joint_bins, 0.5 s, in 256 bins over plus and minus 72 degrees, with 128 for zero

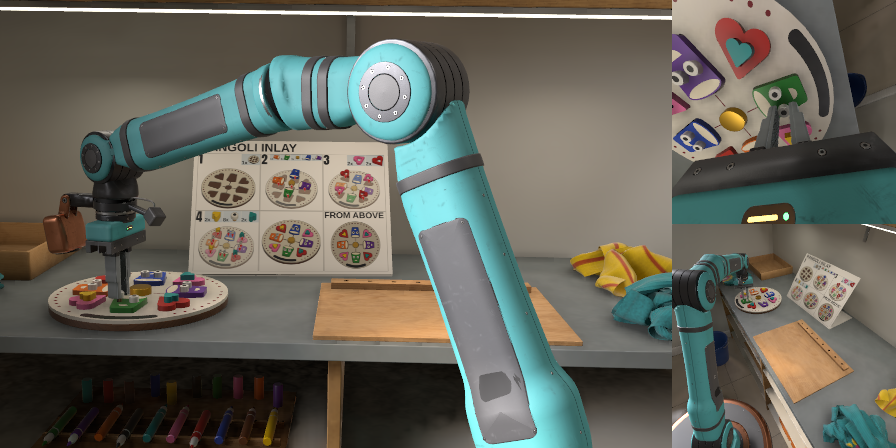R joints -80 18 89 0 73 -19, 195 756 50, 0 0 -100, -99 -16 0, 15. Camera -779 -64 404, 90 39 -19, 40 -92 2

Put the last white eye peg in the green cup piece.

128 128 129 128 127 128 33
